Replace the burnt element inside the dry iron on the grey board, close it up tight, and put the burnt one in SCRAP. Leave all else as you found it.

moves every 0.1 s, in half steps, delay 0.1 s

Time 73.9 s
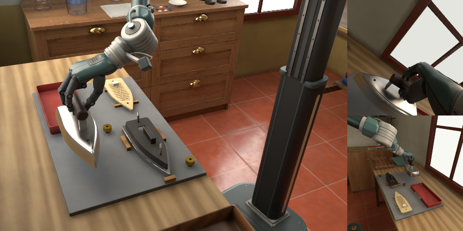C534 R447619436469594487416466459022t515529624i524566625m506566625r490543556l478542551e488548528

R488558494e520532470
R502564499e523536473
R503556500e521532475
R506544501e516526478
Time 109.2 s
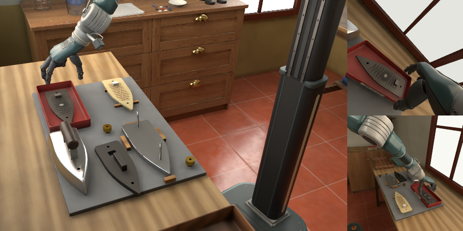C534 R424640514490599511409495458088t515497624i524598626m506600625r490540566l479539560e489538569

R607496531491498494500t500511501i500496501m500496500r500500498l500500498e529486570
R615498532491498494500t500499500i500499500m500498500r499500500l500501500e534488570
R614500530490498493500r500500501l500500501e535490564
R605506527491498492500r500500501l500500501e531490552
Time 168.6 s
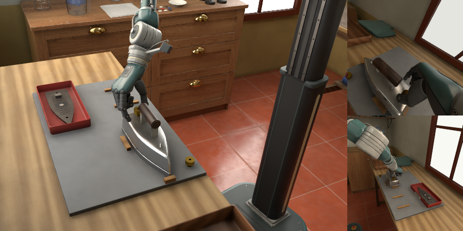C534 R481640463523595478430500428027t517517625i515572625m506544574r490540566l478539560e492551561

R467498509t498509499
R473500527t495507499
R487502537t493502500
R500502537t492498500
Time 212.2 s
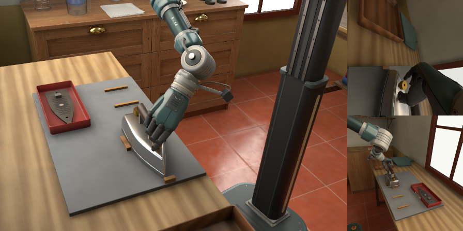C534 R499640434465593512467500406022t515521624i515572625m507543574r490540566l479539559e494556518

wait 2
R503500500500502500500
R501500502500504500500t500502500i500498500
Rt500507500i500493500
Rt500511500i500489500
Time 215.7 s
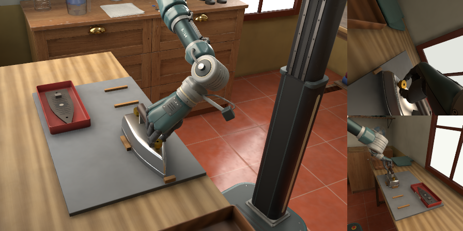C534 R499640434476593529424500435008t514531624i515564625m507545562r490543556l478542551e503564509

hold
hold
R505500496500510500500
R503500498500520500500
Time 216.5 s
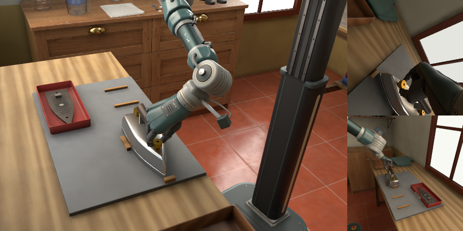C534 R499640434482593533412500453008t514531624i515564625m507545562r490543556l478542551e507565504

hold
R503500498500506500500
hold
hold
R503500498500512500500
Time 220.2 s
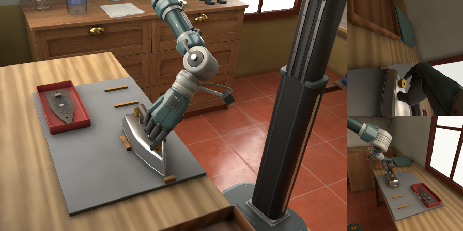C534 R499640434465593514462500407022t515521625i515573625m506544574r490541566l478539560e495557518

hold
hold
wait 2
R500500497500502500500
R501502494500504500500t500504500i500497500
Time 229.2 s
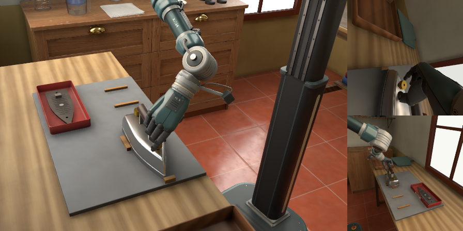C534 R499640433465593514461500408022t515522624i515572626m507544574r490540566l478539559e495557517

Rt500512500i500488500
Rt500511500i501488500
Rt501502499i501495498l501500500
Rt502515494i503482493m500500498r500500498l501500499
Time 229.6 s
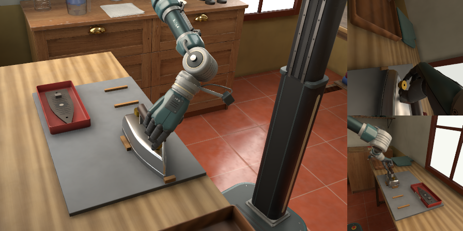C534 R499640433466593514461500408010t515530625i515565627m507544574r490540566l478539559e496557517

Rt504529487i506469485m500500497r500500497l501500497
Rt504535484i507465482m500500497
Rm500500497r500500497l501500497
Rt503535483i507463481m500500497r500500497
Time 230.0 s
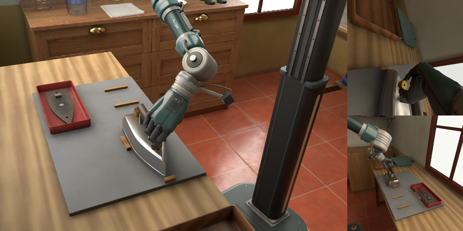C534 R499641433466593514461500408008t516531624i515564625m507544571r490540563l479539556e496558517

Rm500500497l500500498
Rm500500497r500500497l500500498
R504498499500502500500
R504498499500510500500i507463481m500500497r500501497l500501498
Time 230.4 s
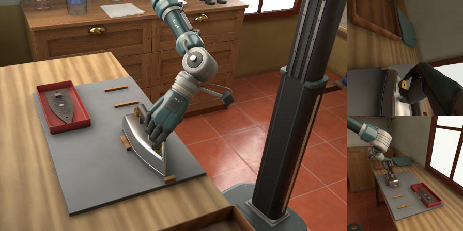C534 R499641433466593514460500408008t516532624i516564625m507544567r490540560l479540554e496558517

R506498498500518500500
R504498499500522500500m500500497
R503498498500522500500m500501498r500501499l500501499
R502498499501522502500e510506480
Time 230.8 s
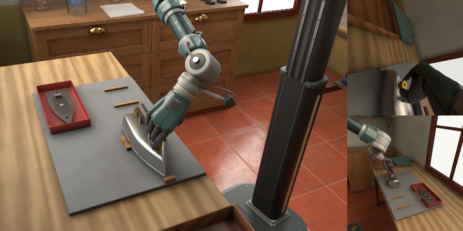C534 R499641433468593518449499414008t513532623i515564625m507544564r490541557l478541552e498560515

R503498500503522500500
Rt508535484r500501499l500501499
R503498500500506500500
hold
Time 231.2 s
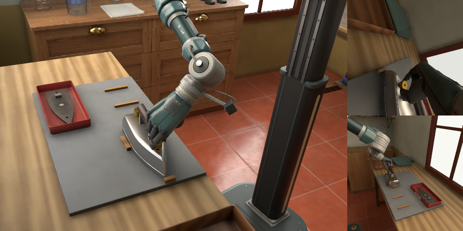C534 R499641433470593522440500420008t512531624i515563625m507545563r490542556l478542551e499561513

hold
R503498500503512500500t508538481i508461479r499501500
R502498499503522500500t509540479i509460477
R502498499500518500500t509541478i509459476
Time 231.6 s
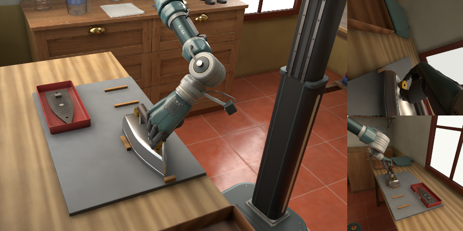C534 R500641433471593524436500423008t513531624i515563625m507545563r490542556l478542551e501562511

R503498500500508500500
hold
hold
R502498499500510500500t509538481i508463480
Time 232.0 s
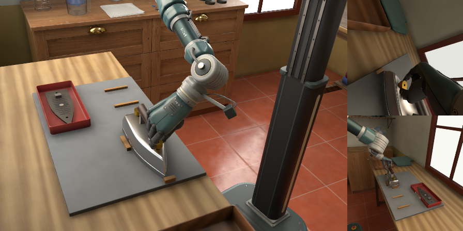C534 R500641433473593525431500427008t513531624i515563625m507545563r490543556l478542551e501563511

R502498499500520500500t508535483i507465482
R502498499500526500500t508534484i507467484
R502498499501526502500t508533485i506468485
R502498499501524502500t508532486i506469486e515502477
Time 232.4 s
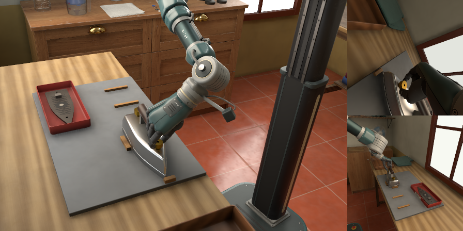C534 R499641433476593528422500437008t514531624i515563625m507545563r490543556l478542551e504565508

R502498499500524500500t508531487i506470487
R502498499500524500500
R502498499502524499500t508530487i506471487
hold
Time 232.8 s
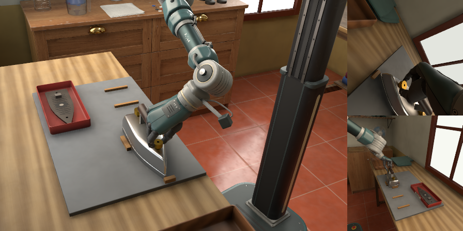C534 R499641433481593532413500451009t514531624i515563625m507545563r490543556l478542551e507565504

R502498499500506500500
hold
hold
R503498498501510502500i505472488
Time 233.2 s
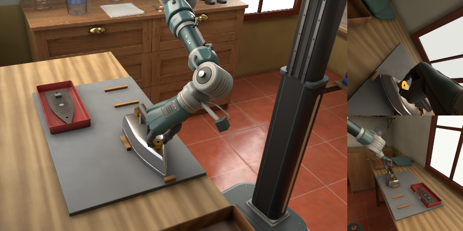C534 R499641433483593533411500455009t514530624i515563625m507545563r490543556l478542551e508566504

R502498499501520502500
R502498499500526500500
R500498497500526500500
R502498496500524500500
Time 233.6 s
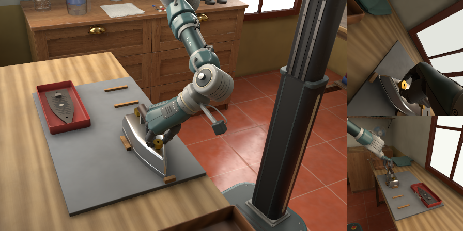C534 R499640433488593535405500467009t514530624i518563625m507545563r490543556l478542551e511567500

R502498496500524500500
R500498497500526500500
R502498499500524500500
R503498498500516500500t511530488
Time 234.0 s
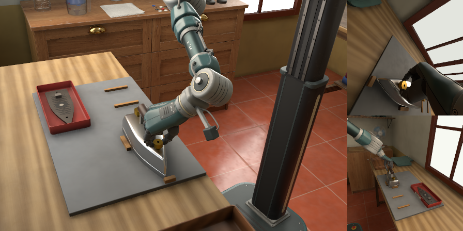C534 R499641433494593537401499484009t512530624i518562625m507545563r490543556l478542551e515567497

hold
Rt513530487
hold
R504498499502498499500t514531487
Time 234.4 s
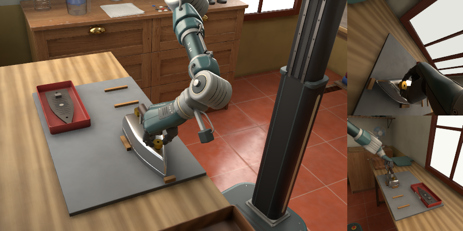C534 R499641433495593537401499488009t512530624i518562625m507545563r490543556l478542551e515568496

R504498499502484499500e486494508
R506498501500470500500t511524491i501478491
R506498501500470500500t503509498i500493498
R506500501500480500500t498500500i501500500
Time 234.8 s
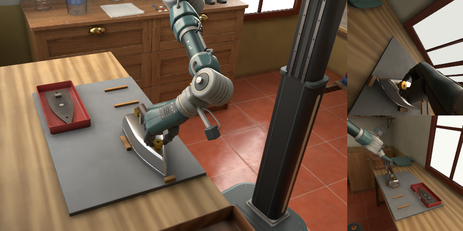C534 R499640433490593536403499474009t514530624i516562625m507545563r490543556l478542551e512567498

R504498502500490500500t498499500i501501500
Rt499498500i501501500
Rt499498500i501501500
Rt500494500i501504500m500499502r500499501l500499501
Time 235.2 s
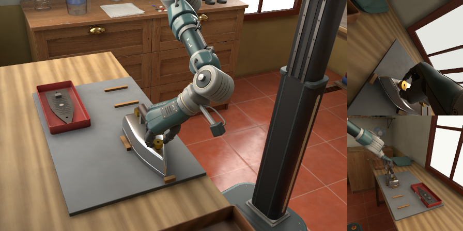C534 R499640433488593535405499468013t512527624i518566626m507545563r490543556l478542551e511567501

Rt502493500i499509500m500499505r500498504l501497503
Ri498507500m499498507r500499503l500499504
Ri498503500m499499507r500499507l501498504
R502500499500498500500t501500500i498499500m500500506l501499505
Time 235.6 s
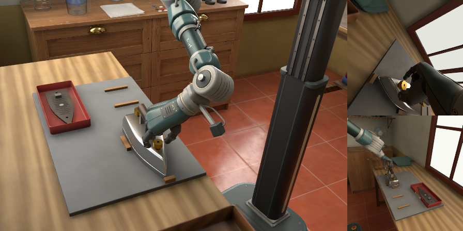C534 R499640433488593535405500468023t514521624i516573626m506543570r490541561l478540555e511567501

R504498499500490500500m500501504
R503498500500476500500t501501500r500500502
R504498502500456500500r500500502l500500502e469484528
R505498504500438500500t501500500
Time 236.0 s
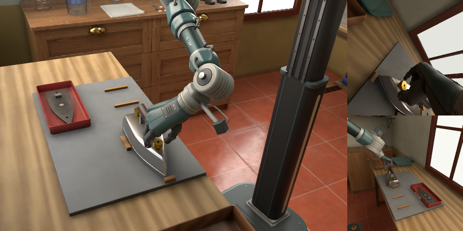C534 R499640433482593533412500453022t514521624i515572626m506544574r490540565l479539559e507565504

R506498505500430500500
R506500505500430500500
R505500504500446500500e466474538
R504498502499464498500
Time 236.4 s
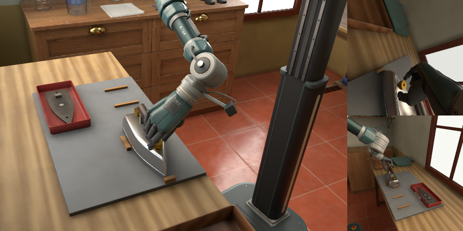C534 R500640433470593523440500420022t515521624i515572626m506544574r490541566l478539560e500562512

R503498498499482498500
hold
hold
hold
hold
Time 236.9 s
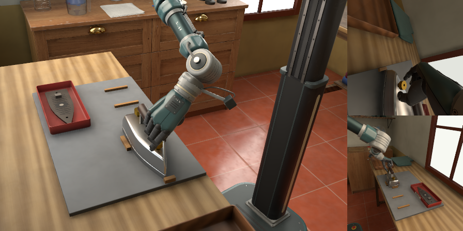C534 R500640433468593519450500414022t515521624i515572626m506544574r490541566l478539560e497559515

R504500502498498501500
R506502501t500503500i500496500
R506502501500498500500t500508500i500491500
R504500499t500512500i501487500
Rt500511500i501491500
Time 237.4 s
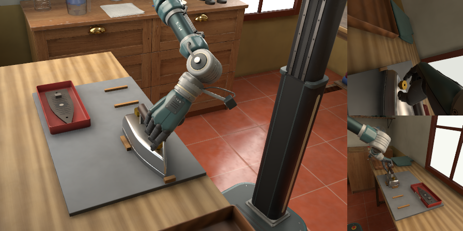C534 R500641433468593518451500413014t515526624i515567626m506544574r490541566l478539560e497559515

Rt500501499i500494498
Rt502514494i503481492m500500498r500500498l501501498
Rt504528488i506468485m500500497r500500497
Rt504534484i507463481m500500497l501500497
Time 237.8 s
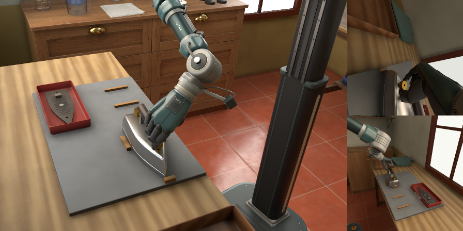C534 R500641433468593518451500413009t515530624i515564625m506544573r490541565l479539559e497559515

Ri507465482m500500497r500500497l501500497
Rt505535484i508463481m500500497r500500497
Ri507463481m500500497r500500497l500500498
Rm500500497r500500497l500500498
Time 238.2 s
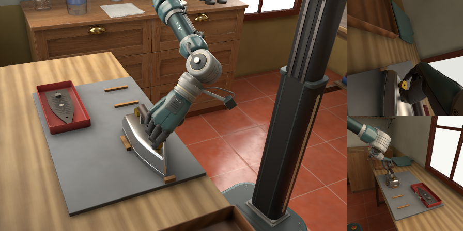C534 R500641433468593518451499413008t515531623i515563625m506544569r490540561l479540555e497559515

R504498502501502502500
R504498499501510502500m500500497r500501497l500501498
R504498499500518500500
R503498500500522500500m500500497r500501498l500501498
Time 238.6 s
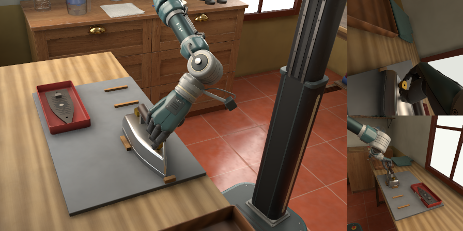C534 R500641433468593520446499416008t514531623i516563625m506544565r490541558l478540553e498560514

R503498500500522500500
R503498500502524499500
R503498500502522499500t508535484m500501499r500501499l500501499
R503498500501514502500
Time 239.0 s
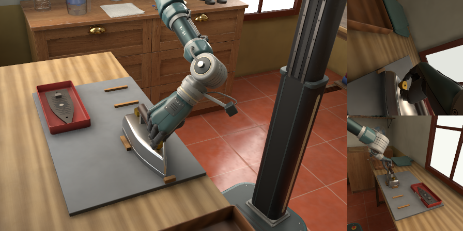C534 R500641433472593524435500424008t512531623i516563625m507544563r490541557l478541551e500562512

R504498502501508502500
hold
Rt511535483r499501499
Rt512538481i507461479
R502498503502512499500t513540479i508459477e505498486
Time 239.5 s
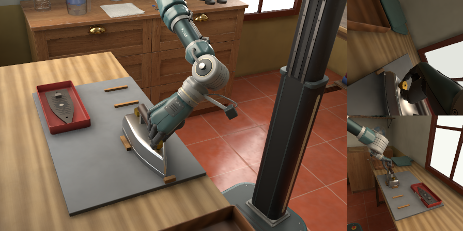C534 R500641433472593525432499427009t511531623i516563625m507545563r490543556l478542551e502563511

R501498502502522499500t513541478i508459476
R501498502503520500500
hold
hold
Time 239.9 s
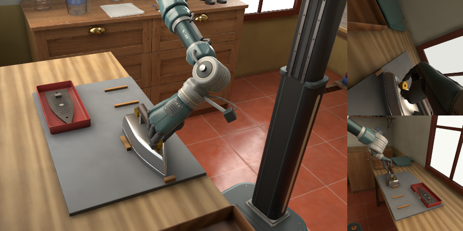C534 R500641432475593528425499434009t509530623i517562625m507545563r489543556l478542551e503563509

R502496503500514500500t516544475i508459476
R502496503500524500500t517546473i509457474
R502496503503520500500
Rt517546472
